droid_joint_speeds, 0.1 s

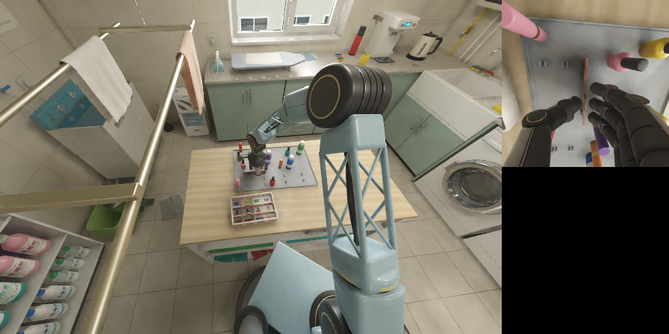R joints -36 46 16 101 -25 32 32, 528 517 58, 7 4 -100, 81 59 8, 12, tips 0 -19 176, 30 17 178, 0 17 178, -30 17 178. Torso joints 551. Base. Head 31 53. Camera 4 242 874, 51 31 -80, 51 -86 0

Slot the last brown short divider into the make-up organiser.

[0.01, 0.01, 0.00, -0.01, 0.00, 0.00, -0.01, 0.92, 0.000, 0.000, 0.000, 0.000, 0.000, 0.000, 0.000, 0.000, 0.000, 0.000, 0.000, 0.000, 0.000, 0.000, 0.000, 0.00, 0.00, 0.00]
